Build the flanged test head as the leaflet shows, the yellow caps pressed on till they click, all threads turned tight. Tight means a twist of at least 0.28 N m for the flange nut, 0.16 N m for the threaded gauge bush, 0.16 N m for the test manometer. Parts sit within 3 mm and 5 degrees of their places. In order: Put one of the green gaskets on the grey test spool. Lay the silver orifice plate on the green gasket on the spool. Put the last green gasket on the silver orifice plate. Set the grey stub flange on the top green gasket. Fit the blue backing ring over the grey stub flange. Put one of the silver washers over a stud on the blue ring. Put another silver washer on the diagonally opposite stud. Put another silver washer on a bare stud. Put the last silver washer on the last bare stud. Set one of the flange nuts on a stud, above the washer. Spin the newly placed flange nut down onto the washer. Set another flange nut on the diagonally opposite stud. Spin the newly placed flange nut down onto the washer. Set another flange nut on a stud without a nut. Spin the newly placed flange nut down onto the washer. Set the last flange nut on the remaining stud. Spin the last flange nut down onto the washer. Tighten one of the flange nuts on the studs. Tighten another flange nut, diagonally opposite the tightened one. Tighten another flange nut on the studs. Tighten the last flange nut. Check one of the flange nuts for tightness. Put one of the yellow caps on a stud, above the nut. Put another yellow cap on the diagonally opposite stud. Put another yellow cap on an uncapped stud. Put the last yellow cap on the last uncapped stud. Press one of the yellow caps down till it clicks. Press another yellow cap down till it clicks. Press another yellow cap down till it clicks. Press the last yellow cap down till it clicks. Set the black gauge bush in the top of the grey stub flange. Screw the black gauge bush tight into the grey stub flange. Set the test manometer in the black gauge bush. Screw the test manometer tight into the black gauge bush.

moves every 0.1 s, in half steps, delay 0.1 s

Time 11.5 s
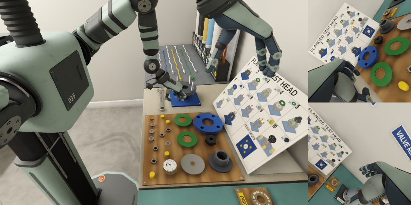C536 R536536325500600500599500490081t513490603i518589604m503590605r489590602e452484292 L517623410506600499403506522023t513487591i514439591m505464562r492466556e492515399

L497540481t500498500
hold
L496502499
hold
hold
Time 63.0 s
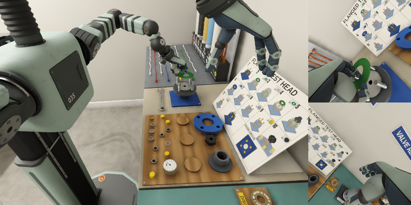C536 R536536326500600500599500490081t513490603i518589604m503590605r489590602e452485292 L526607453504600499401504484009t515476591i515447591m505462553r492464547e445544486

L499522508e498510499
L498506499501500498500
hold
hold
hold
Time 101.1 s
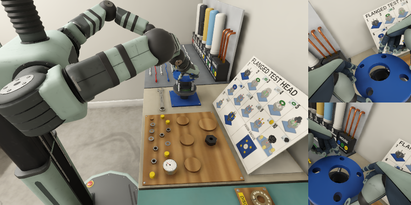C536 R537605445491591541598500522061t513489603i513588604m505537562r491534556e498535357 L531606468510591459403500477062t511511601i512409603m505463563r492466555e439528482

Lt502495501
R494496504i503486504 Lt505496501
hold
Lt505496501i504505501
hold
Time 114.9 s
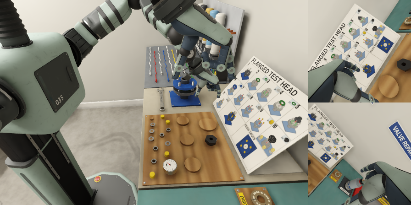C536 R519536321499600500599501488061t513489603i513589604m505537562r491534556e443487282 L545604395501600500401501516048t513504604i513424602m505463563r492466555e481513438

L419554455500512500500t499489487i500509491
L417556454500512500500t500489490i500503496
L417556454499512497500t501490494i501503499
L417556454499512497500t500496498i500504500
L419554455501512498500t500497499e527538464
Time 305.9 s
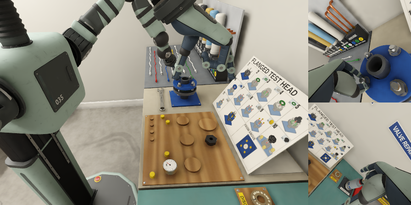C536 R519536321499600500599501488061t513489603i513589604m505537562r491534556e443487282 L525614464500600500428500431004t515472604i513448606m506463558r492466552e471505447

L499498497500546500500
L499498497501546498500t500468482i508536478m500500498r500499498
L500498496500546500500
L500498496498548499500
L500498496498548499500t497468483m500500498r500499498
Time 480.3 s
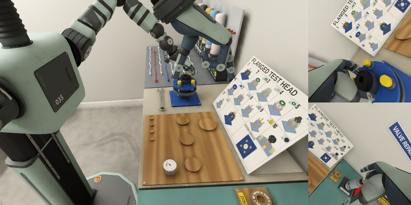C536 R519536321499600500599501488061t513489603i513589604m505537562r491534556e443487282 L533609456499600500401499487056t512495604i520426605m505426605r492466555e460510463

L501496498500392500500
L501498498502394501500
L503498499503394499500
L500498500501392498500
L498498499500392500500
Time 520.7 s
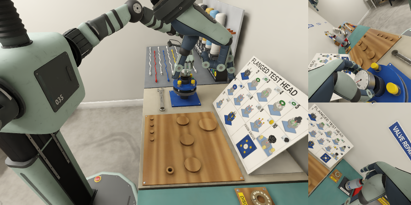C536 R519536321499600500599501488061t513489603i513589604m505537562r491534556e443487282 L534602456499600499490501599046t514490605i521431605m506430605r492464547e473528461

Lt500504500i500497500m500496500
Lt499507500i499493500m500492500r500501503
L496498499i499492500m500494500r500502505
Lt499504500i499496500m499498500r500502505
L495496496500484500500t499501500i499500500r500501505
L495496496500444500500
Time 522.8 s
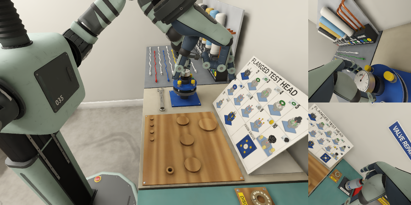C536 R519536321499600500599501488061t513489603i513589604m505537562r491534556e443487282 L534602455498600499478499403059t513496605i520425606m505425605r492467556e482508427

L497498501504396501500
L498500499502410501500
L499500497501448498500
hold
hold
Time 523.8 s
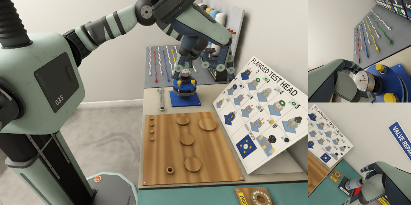C536 R519536321499600500599501488061t513489603i513589604m505537562r491534556e443487282 L535602455499600500547500412051t513493605i520429606m505430605r492467556e490523418

Lt500496500i500504500m500501500
Li500504500
Lt500496500i500505500m500499500
Lt500499500i500501500m500502500
Lt500491499i500505499m500506499r500499499
Lt501482497i499509499m500510498r500500497
Lt501477495i499512498m500512497
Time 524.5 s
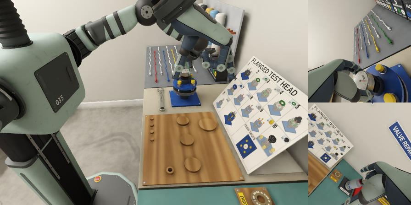C536 R519536321499600500599501488061t513489603i513589604m505537562r491534556e443487282 L535602455499600500547500412044t513488605i520433605m505432605r492466555e490523418

L496498499500512500500
L496498500500550500500t501477495i499514498m500513497r500500498
L494498500498584499500r500500498
L494498500498600499500i499513498r500500498
L494498500498604499500r500500498
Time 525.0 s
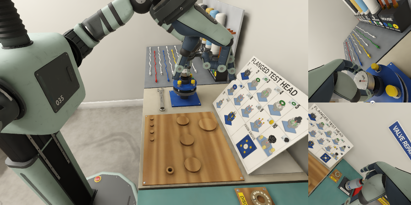C536 R519536320499600500599501488061t513489603i513589604m505537562r491534556e443487282 L535602455499600500497500400042t514488605i521434605m505433605r492466551e483510425

L496498500498606499500
L496498500498606499500r500500498
L494498500498606499500
L494500500498606499500
L495500502498606499500r500499499
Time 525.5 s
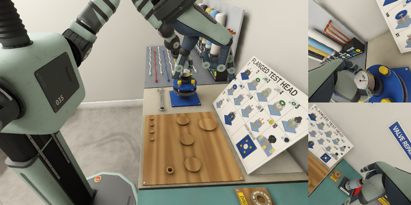C536 R519536321499600500599501488061t513489603i513589604m505537562r491534556e443487282 L534602455499600499415499447042t514488605i521434605m505433605r492466549e468500444

L495498502498606499500
L495498502498608499500
L497498503500608500500
L497498503500608500500r499499499
L499498502498608499500
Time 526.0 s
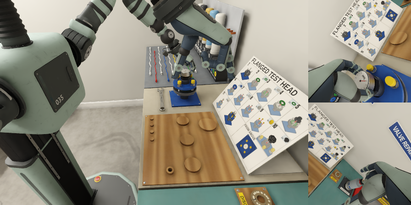C536 R519536321499600500599501488061t513489603i513589604m505537562r491534556e443487282 L534602455499600499413499549042t514488605i521434605m505433605r492465548e460506460

L499498502498608499500
L499498502498608499500
L499498502500608500500
L499498502501596498500
L499498502501558498500
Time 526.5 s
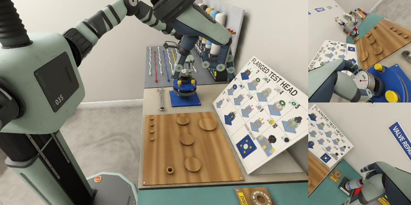C536 R519536321499600500599501488061t513489603i513589604m505537562r491534556e443487282 L534602456499600499480500598042t515489605i521434605m505433605r491465547e472525461

L499498502500520500500t498476494i498512498r500499500
hold
hold
Lt498483497i499509499m500508498
Lt500495500i500503500m500503500
Lt500501500i501500500m501500500
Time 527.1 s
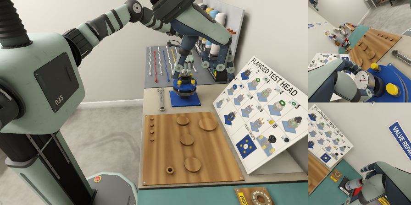C536 R519536321499600500599501488061t513489603i513589604m505537562r491534556e443487282 L534602456499600499489501599044t515489604i521433606m505432605r491464547e473528461

Li500499500m500499500
Lt500501500
Li499499500m499499500
Lt500503500i499497500m500497500
Lt499506500i499494500m500493500r500502503
Lt498506500i499493500r500501504
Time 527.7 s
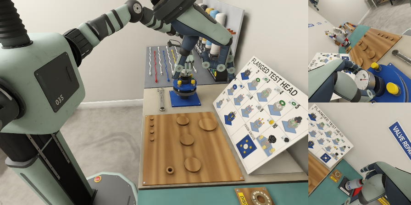C536 R519536321499600500599501488061t513489603i513589604m505537562r491534556e443487282 L535602456499600499489501599051t515493604i520429606m505428606r491464548e473528461

Lt498504500i499496500m500497500r500501504
L494498498500492500500i500499500r500501505
L495496496500454500500t499500500
L498496495502416501500r501501504
L495494496502398501500e451422504
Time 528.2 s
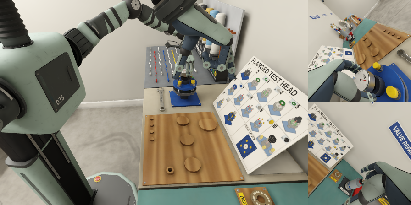C536 R520536321499600500599501488061t513489603i513589604m505537562r491534556e443487282 L535603456498600499458500591059t513496605i520425606m505425606r491466554e469519461

L494496498502396501500
L496498500502394501500
L498500499502396501500
L499500497504396500500
L499498497504396500500
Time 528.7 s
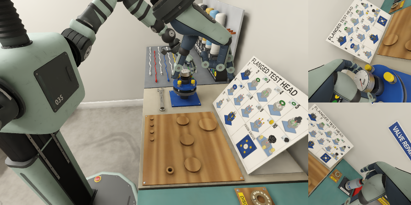C536 R519536321499600500599501488061t513489603i513589604m505537562r491534556e443487282 L534603456498600499402498517059t513496605i520425606m505425606r492466556e460504458

L499496497502396501500
L499498497502396501500
L501498498502396501500
L501498498503394499500
L500498500503396499500
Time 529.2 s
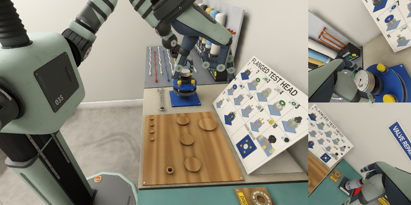C536 R519536321499600500599501488061t513489603i513589604m505537562r491534556e443487282 L534602455498600499429498430059t513496605i520425606m505425606r492466556e471500439

L500498500502394501500
L498498499502394501500
L498498499502396501500
L497498501502396501500
L498498499502404501500
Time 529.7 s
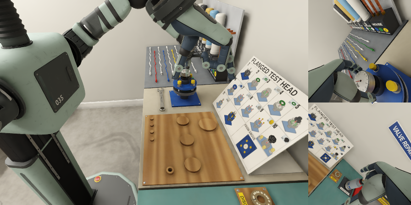C536 R519536321499600500599501488061t513489603i513589604m505537562r491534556e443487282 L534602455499600499517499402059t513496605i520425606m505425606r492466556e486514422

L499498497502442501500
L499498497
L495496502500498500500
Lt500498500i500501500m500502500
L496498500t500495500i500504500m500505500
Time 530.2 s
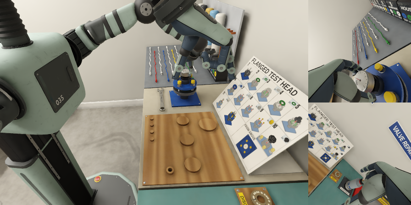C536 R519536321500600500599501488061t513489603i513589604m505537562r491534556e443487282 L534602455498600499542500409058t513496605i520425606m505425606r492466556e490521418

hold
Lt499495500i500504500m500505500
Lt499496500i500504500m500505500
Lt500496500i500504500m500505500
Lt500496500i500504500m500500499
Lt500501500i500505500
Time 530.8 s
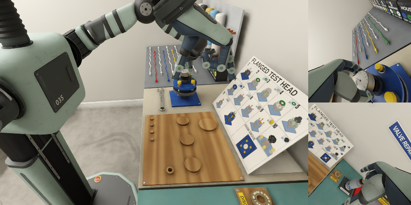C536 R519536321499600500599501488061t513489603i513589604m505537562r491534556e443487282 L534602455498600499542500409046t513490605i520431606m505431606r492466556e490521418

Lt500499500i500501500m500502500
Lt501490499i499504499m500507499r500500499
Lt501480497i499508499m500511498r500500497
Lt502476495i499511498m500512497
L498498499500510500500
L497498501500546500500t502477495i499513498m500513497r500500498
L496498500498584499500r500500498
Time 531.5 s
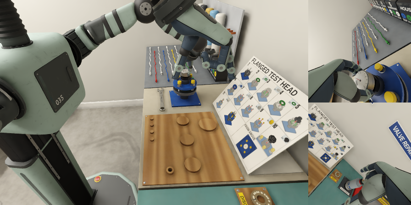C536 R519536321499600500599501488061t513489603i513589604m505537562r491534556e443487282 L535602455498600499536500407042t512488604i520433605m505432605r492466553e488517420

L496498500499602497500r500500498
L496498499499604497500t502476495i498511499r500500498
L496498499498604499500
L496500499498604499500r500500498
L496500500498604499500
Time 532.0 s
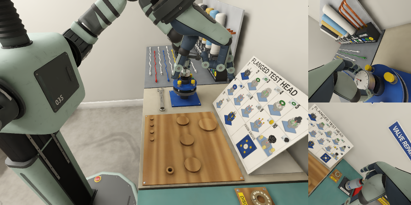C536 R519536321499600500599501488061t513489603i513589604m505537562r491534556e443487282 L534602455498600500446499416042t514488605i520433605m505433605r492466550e474501436

L496500500498602499500
L496500500498604499500t500477495i499512498r500499499
L496500500498604499500e452524587
L497500501497606501500
L497498501497606501500t500477495r499499499
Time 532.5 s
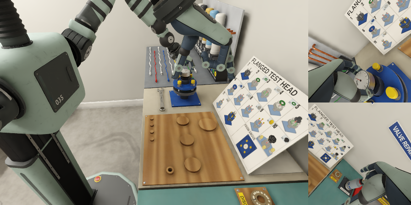C536 R519536321499600500599501488061t513489603i513589604m505537562r491534556e443487282 L534603455499600500400499495042t513488605i520433605m505433605r492465548e460503457

L497498501498606499500
L498498499499604497500
L498498499499606497500
L500498500500606500500
L500498500500606500500
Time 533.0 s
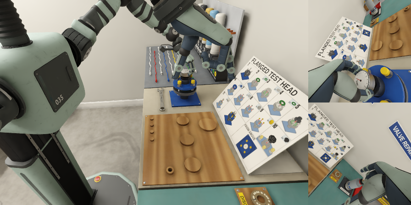C536 R519536321499600500599501488061t513489603i513589604m505537562r491534556e443487282 L534603456499600499440500580042t513488605i520433605m505433605r491464547e467517462

L498498499498594499500
L497498501498556499500t499476494r500499499
L498498499500518500500
L498498499
Lt498477495
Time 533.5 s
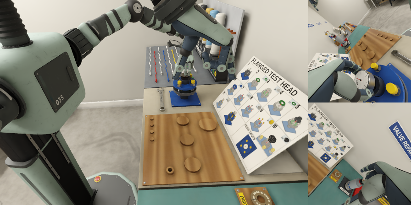C536 R519536321499600500599501488061t513489603i513589604m505537562r491534556e443487282 L534603456499600499490500599042t514487604i520433605m505432605r491464547e473528461

L498498499500498500500t499484497i499509499m500509498
Lt500496500i500503500m500503500
Lt501501500i500499500m500501500
Lm500499500
Lt500501500i500499500
Lt500501500
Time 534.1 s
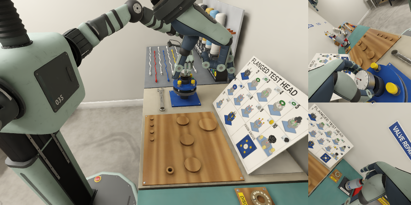C536 R519536321499600500599501488061t513489603i513589604m505537562r491534556e443487282 L534603456499600499490501599047t514489604i521430605m506430605r491464546e473528461

Lt500504500i499497500m500498500
Lt500507500i499494500m500494500r500501503
Lt499507500i499492500m500492500r500502505
Lt499504500i500496500m500496500r500502506
L497498497500490500500i500501500m499500500r500502506
L498496495500452500500m500502500
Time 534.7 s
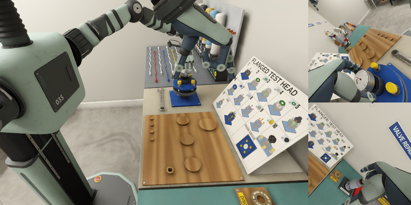C536 R519536321499600500599501488061t513489603i513589604m505537562r491534556e443487282 L534603456498600499488500599060t513496605i520423606m506423605r491466552e473527461

L498496495502412501500m500502500
L494496498502394501500e450420501
L494496500503392499500
L496498499503392499500r500500501
L499500497502392501500
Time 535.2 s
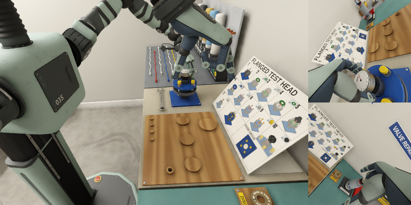C536 R519536321500600500599501488061t513489603i513589604m505537562r491534556e443487282 L534603456499600499419499559058t513496604i520425606m505425605r491467555e461508461

L499500497502390501500
L499498497502392501500
L499496497502392501500
L499498497504392501500e553486422
L499498497504392501500
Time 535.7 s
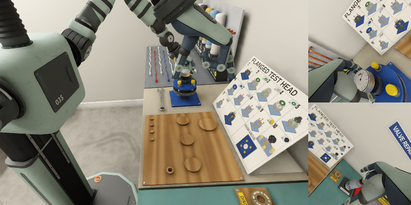C536 R519536321499600500599501488061t513489603i513589604m505537562r491534556e443487282 L534603455498600499407498463058t513496604i520425606m505425605r491467556e466500447

L501498498502390501500
L503498499503390499500
L500498500503390499500
L498498499502390501500
L498498499502400501500
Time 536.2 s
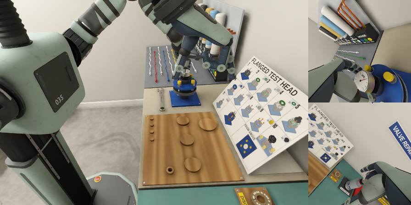C536 R519536321499600500599501488061t513489603i513589604m505537562r491534556e443487282 L534602455499600499480499402058t513496604i520425606m505425605r491467556e482508427

L499498497502438501500
hold
hold
Lt500498500i500501500m500502500
L496498500t500495500i500504500m500505500
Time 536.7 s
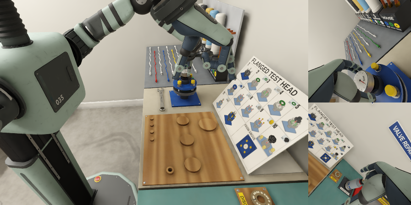C536 R519536321499600500599501488061t513489603i513589604m505537562r491534556e443487282 L534602455498600499518500402058t513496604i520425606m505425605r491467556e486514422

hold
L498500499t500495500i500504500m500505500
Lt500495500i500504500m500505500
Li500505500m500502500
Lt500496500m500500499
